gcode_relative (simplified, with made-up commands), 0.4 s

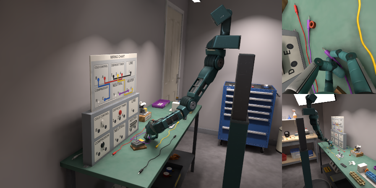R 452 213 868, 35 -45 -82, -50 65 -57, 20, tips 0 30 106, 11 6 149, -12 7 149. Base. Camera -61 1586 1504, 38 -90 -21, -92 -40 3

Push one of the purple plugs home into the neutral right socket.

G91 G1 X0.1 Y0.3 Z27.6 A0.0 B0.0 C0.0 S5.1
